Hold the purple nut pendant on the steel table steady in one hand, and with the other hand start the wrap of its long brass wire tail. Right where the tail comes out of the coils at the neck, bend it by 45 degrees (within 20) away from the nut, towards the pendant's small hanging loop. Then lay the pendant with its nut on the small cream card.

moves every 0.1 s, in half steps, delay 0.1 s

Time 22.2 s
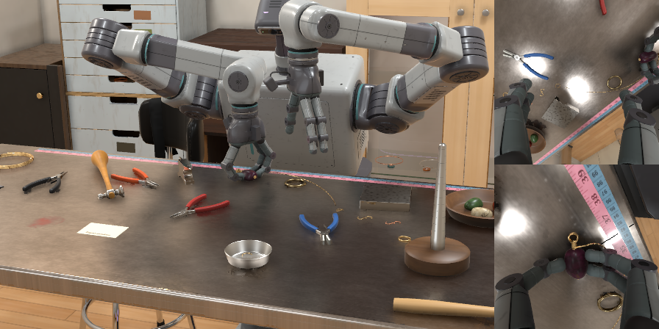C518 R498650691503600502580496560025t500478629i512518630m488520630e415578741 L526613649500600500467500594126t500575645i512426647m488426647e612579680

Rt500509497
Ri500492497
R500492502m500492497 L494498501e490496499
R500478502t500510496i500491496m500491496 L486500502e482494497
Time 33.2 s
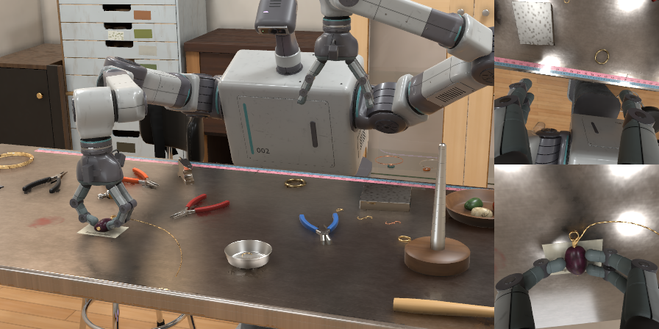C518 R428648621503600493593495463027t500476630i512520631m488521631e425597722 L546603686500600500403500524126t500575646i512426647m488426647e633582690

Rt500494500
Rm500505499
Rt500499499
R501488506
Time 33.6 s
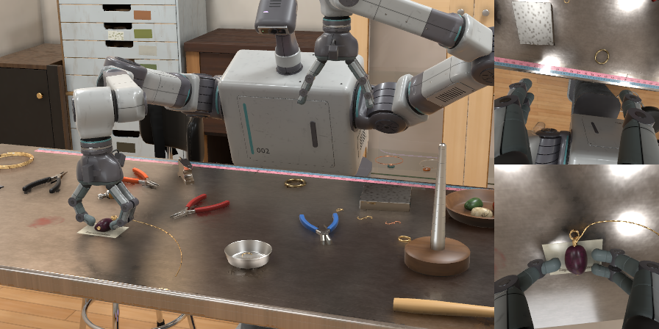C518 R428648621503600493593495463042t500470630i512528631m488528631e425597722 L546603686500600500403500524126t500575646i512426647m488426647e633582690

R502472510
R503450521
R507428535
R509416550e486458528
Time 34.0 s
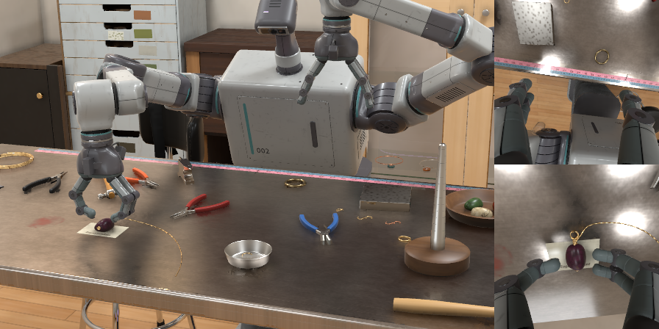C518 R428643622503600493593495463043t500469629i512529631m488529630e425595724 L546603686500600500403500524126t500575646i512426647m488426647e633582690

R513412561e482450538
R513420563
R512432556
R508454540
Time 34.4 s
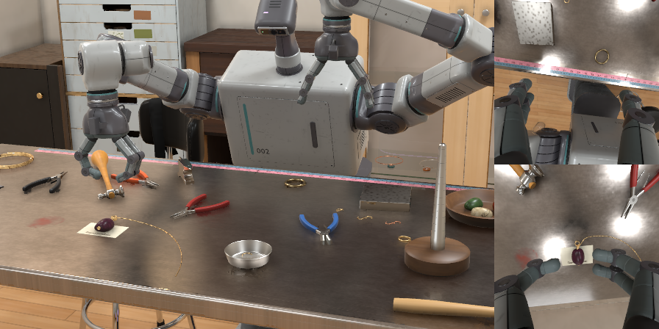C518 R431626633502600493593495463043t500469629i512529631m488529630e419585733 L546603686500600500403500524126t500575646i512426647m488426647e633582690

R503478521
hold
hold
hold
